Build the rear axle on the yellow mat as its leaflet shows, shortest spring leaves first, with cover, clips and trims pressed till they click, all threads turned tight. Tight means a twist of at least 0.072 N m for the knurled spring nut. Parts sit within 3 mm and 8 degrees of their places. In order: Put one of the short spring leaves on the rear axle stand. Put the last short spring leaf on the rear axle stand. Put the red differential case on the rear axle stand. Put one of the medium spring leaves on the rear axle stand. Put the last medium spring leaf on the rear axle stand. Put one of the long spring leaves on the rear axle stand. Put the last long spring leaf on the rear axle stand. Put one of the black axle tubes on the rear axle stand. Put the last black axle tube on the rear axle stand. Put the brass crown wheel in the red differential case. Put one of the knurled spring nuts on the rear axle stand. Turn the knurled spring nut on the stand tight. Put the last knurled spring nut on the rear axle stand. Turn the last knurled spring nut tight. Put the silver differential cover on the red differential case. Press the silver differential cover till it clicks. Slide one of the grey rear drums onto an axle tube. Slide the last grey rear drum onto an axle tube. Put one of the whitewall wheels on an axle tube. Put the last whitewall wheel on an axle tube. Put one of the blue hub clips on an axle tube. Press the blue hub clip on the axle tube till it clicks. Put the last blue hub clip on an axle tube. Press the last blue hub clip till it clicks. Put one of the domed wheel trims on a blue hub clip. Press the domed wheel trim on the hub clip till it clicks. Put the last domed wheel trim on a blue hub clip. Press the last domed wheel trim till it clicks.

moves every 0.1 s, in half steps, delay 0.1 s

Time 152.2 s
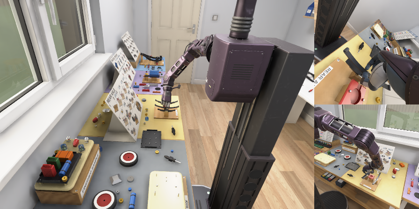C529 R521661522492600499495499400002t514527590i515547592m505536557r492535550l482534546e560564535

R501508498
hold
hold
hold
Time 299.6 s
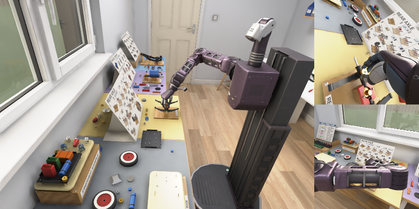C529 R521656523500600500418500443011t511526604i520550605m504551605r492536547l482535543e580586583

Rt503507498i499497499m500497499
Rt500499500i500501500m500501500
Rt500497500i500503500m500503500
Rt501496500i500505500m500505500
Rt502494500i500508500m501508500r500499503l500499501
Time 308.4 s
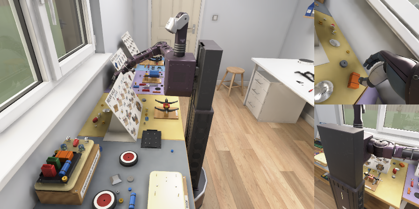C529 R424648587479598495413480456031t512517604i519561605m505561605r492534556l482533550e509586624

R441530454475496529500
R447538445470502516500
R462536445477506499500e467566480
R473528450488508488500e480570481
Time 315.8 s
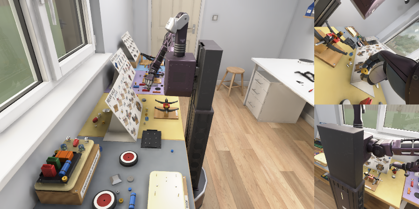C529 R489649572479590462485458410014t513528603i520554604m505554605r491535547l482535543e530563623

Rt501508498i499496500m500494498r500501499
R498496499
R498482499e506488500
R499466497e506470500
R502454496t500510497i499496499e504456500
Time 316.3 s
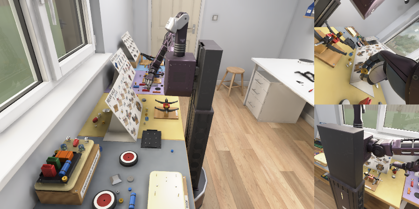C529 R488647572479590462485458410014t514527604i520554605m505553605r491536547l482535543e531560623

R499448497e503448497
R499452497e501454498
R499460497e500460500
R501462498e499464502
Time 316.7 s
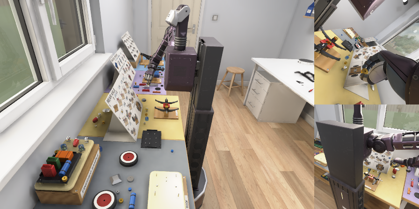C529 R489636572479590462485458410014t514527604i519554605m505553605r491536547l482535543e531550623

R498462499e499462502
R499468497e498468504
R499484497e498484504
hold
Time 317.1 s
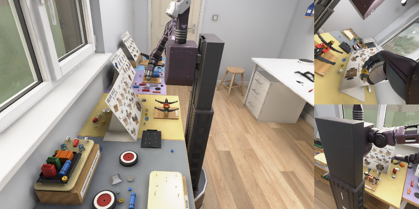C529 R489629572479590462485458410014t514527604i519554605m505553605r491536547l482535543e531544623

hold
hold
hold
hold
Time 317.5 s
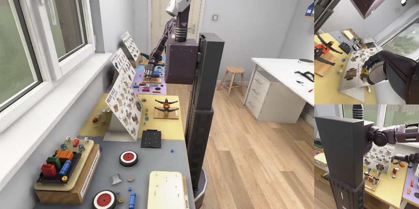C529 R488629572479590462485458410014t514527604i519554605m505553605r491536547l482535543e531544623

B499504500
B498513500
B497524500
B496534500
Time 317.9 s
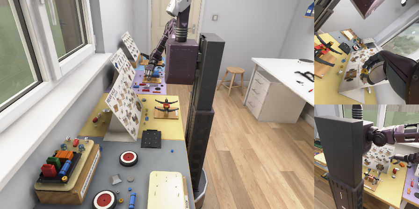C529 R489630568479590461485458411014t514527604i519554605m505553605r491536547l482535542e532544618

B495544500
B494552499
B493557499
B492563500
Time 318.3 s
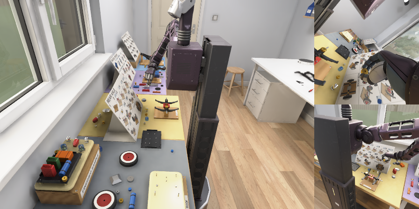C529 R491629545479590462485458410014t514527604i519554605m505553605r491536547l482535543e533544596

Rt499509498 B492565500
B492566499
B492566499
B492563500
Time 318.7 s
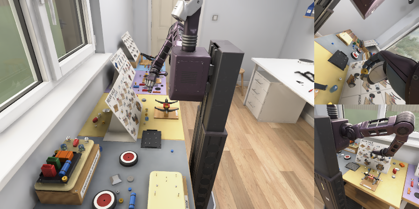C529 R493629516479590462485458410014t513527604i519554605m505553605r491536547l482535543e536544568

B492559500
B493553500
B495545499
B496537499
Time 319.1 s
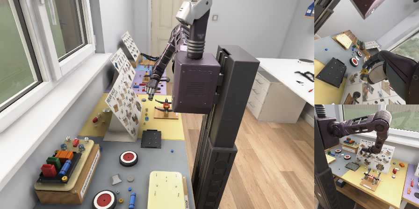C529 R495629493479590462484458410014t513527604i519554605m505553605r491536547l482535543e538544544

B497526500
B498515500
hold
hold
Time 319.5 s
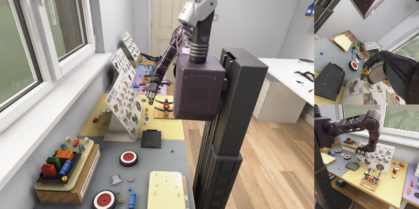C529 R495629485479590462484458410014t513527604i519554605m505553605r491536547l482535543e538544536

hold
hold
hold
R507502509505488504500
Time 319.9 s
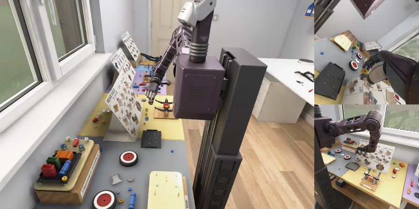C529 R495629486479590462484458410014t513527604i519554605m505553605r491536547l482535542e538544537

R515508526510472508500
R525514540515458511500
R532518548520446515500
R540520555522438515500
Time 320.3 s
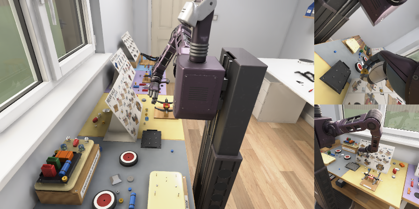C529 R500632494481592465514468406014t513527604i519554605m505553605r491536547l482535542e536542536

R545522559523436512500
R546522562524434510500
R544522561524434510500
R540522562523434507500
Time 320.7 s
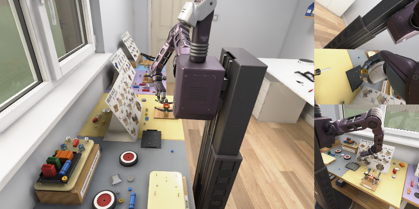C529 R510637507488596474558485420014t513527604i519554605m505553605r491536547l482535542e533541536

R536522565524434505500
R531522567524434505500t500510497i500496499
R527522567523432503500
R518522566522432500500
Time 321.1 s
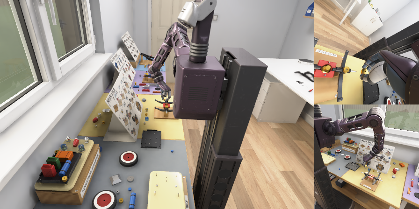C529 R517642522494599485589499455014t513527604i520553605m505553605r491536547l482535542e529541535

R511522567522434498500
R507524568521434496500
R502524568519432495500
R498522564517436494500
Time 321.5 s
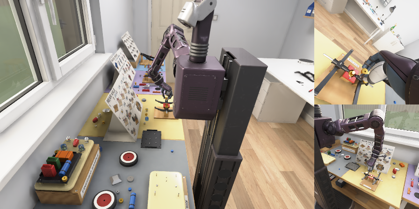C529 R520647537501600498600500503014t513527604i520553605m505553605r491536547l482535542e525544536

R497520555516442492500
R497518540512454492500
R498512527509468495500e488516502
R499506513505484498500
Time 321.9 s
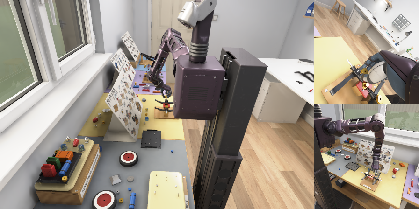C529 R519651547505600507593493535014t513527604i520553605m505553605r491536547l482535542e522549537

R499502502503494499500
hold
R501498498
hold
R504500500
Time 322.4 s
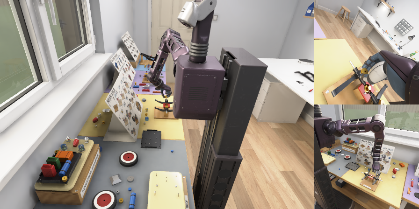C529 R519651548505599509592492538014t513527604i520553605m505553605r491536547l482535542e522549537

R508504501
R507506503499498502500
R504508502
R503508499
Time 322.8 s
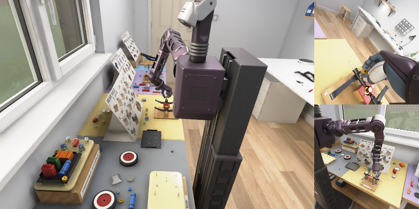C529 R520653549504600508592493539014t513527604i520553605m505553605r491536547l482535542e522550537

R501510498
R499510497
R499510497
R501512498t501511497m500495499
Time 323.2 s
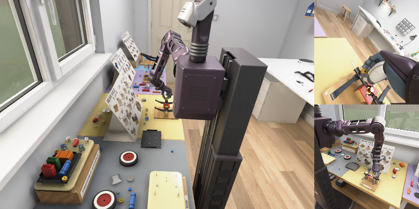C529 R520655549504600508592493539014t513527604i520553605m505553605r491536547l482535542e523553538

R501512498
R499510497
R501498498
hold
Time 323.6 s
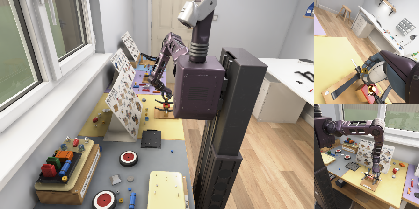C529 R521656549504600508592493539013t513528604i520554605m505554606r491536547l482535542e524554538

hold
hold
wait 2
R502502501491502505500
R506504502484512508500
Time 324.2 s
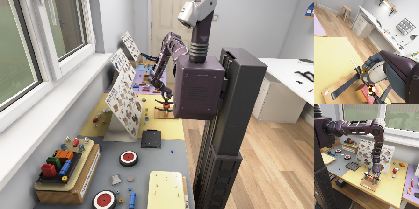C529 R521656549503600506592495538013t513528604i520553605m505554606r491536547l482535542e524553538

R506504502488546508500t501511496i499495498m500494497
R504504500496584505500t501512496
R503502499499604502500
R503502499500608500500i499497500m500496499
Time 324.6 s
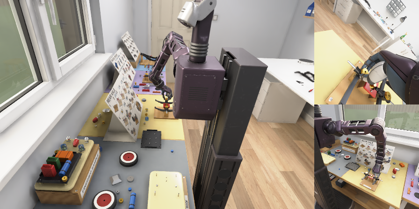C529 R521656549500600501599500488013t513527604i520552604m505553604r491536547l482535542e527555539

R502502496500606500500
R502502496500606500500
R502502496500606500500
R502502496500608500500
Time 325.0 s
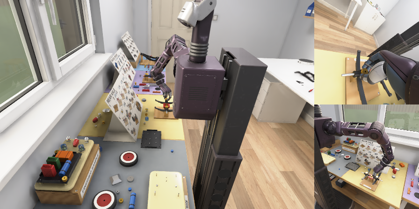C529 R521656549500600501563500422013t513527604i519553605m505553605r491536547l482535542e531558539

R502502496499606502500
R500502496499608502500
R500502496500606500500
R500502496500606500500
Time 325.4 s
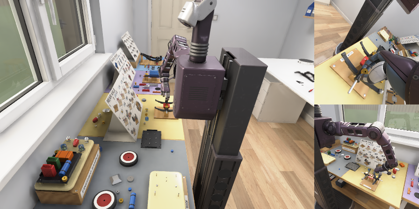C529 R521656549500600500491500400013t513527604i519553605m505553605r491536547l482535542e533557539

R499502497500608500500
R497502497502608501500
R497502497502608501500
R497502497499606502500
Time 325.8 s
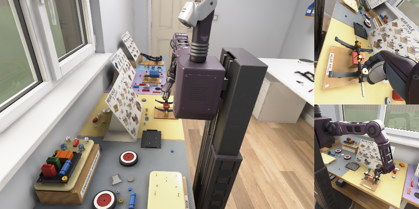C529 R521656549500600501424501435013t514527604i519553605m505553605r491536547l482535542e536552539

R498502499499600502500
R498502499500594500500
R498502499500580500500
R498502499500570500500e505492498
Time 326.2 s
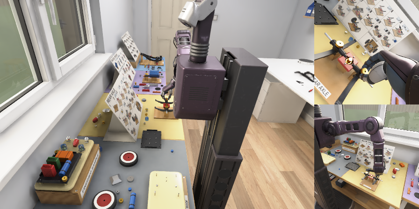C529 R521656549500600500400500496013t514527604i519553605m505553605r491536547l482535542e539549538

R496502498500564500500
R496502498501562498500t499513495i500496498
R498502499500568500500
R498502499502572501500
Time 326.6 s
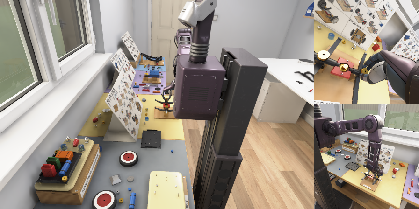C529 R521657549500600500410500543013t513527604i520553605m505553605r491536547l482535542e540547537

R498500499503546499500
R498500499501518498500
hold
hold
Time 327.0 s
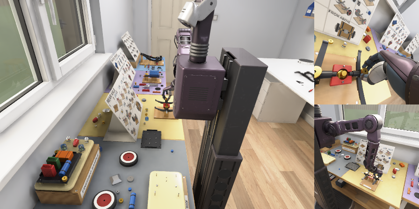C529 R521657549500600500420500560013t513527604i520553605m505553605r491536547l482535542e540547537

R497500501499502502500t500509497i499497499m500496498
Rt500503500i500499500m500499500
R497502501500498500500t500499500i500501500m500501500
R497502501500490500500t500497500i500503500m500503500
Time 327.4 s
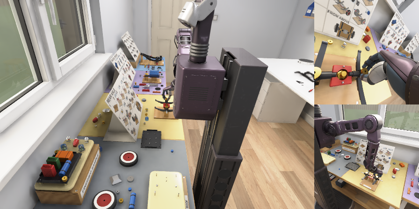C529 R521657549500600500420500561015t513526604i520554605m505554605r491536547l482535542e540547537

R496500500500462500500
R496498498500434500500
R498498499502418501500i500499500
R499500497500410500500t500502499i500499500
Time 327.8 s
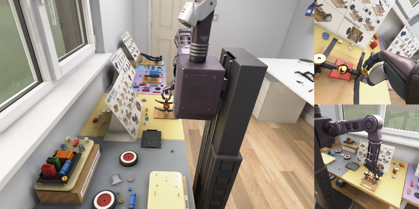C529 R521657549499600500403499524021t513523604i520556605m505556605r491536547l482535542e540548538

R499500497500404500500
R499500497500398500500
R500500496498396499500
R500500496499394497500
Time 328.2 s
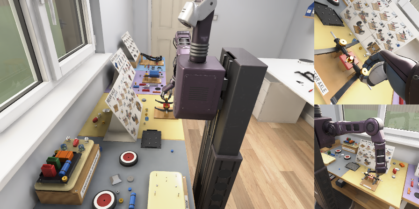C529 R521657549499600500412499453019t513524603i520555605m505556605r491536547l482535542e538551539

R499500497501392498500t499501500
R499498497500394500500
R499498497500394500500
R499498497500394500500
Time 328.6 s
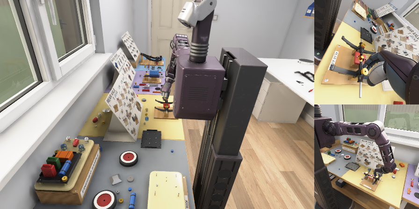C529 R521657549499600500470500405019t513524603i520555605m505556605r491536547l482535542e535556539

R499500497501394498500
R499500497501392498500t500499500i500501500m500501500r500500501l500500501
R499498497500392500500
R499498497500394500500t500498500r500499503l500499503
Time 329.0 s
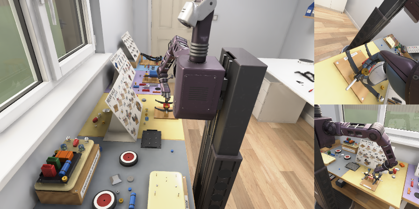C529 R521657549499600500546500411020t513524603i520556605m505557605r491536547l481535543e533559540

R499498497500394500500t500498501i500501501
R499498497501394498500t500502501i500497501m500496500r500498508l501498506
R499498497501394498500r500499506
R499500497500402500500t500504500i500496500m500496500e482482497
